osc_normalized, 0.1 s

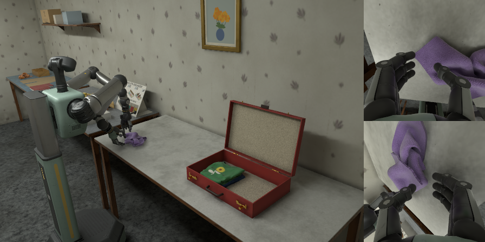R 394 -40 49, 63 14 -77, -75 -18 -64, 34, tips 0 -27 144, 23 25 146, 0 25 146, -23 25 146. L 524 107 57, 0 5 -100, 1 -100 -5, 39, tips 0 29 145, 23 -27 147, 0 -28 146, -23 -27 147. Base. Camera -512 -1877 949, 58 73 -36, 76 -64 -6

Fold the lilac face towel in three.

[0.036, 0.008, -0.006, 0.000, 0.000, 0.000, 0.46, 0.000, 0.000, 0.000, 0.000, 0.000, 0.000, 0.000, 0.000, 0.000, 0.000, 0.000, 0.000, 0.007, -0.005, -0.034, -0.012, 0.000, 0.000, 0.39, 0.000, 0.000, 0.000, 0.000, 0.000, 0.000, 0.000, 0.000, 0.000, 0.000, 0.000, 0.000, 0.000, 0.000, 0.000]
